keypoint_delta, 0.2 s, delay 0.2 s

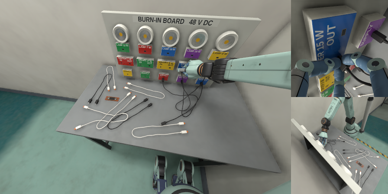R 222 367 477, -24 59 77, -45 64 -63, 5, tips 0 -6 141, 13 6 144, -11 6 143. Base. Head 10 54. Camera 1324, 0 80 60, 100 0 0

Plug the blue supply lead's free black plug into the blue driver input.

R501503509498503498502497504t500509494i479490487m520489486 B500500500
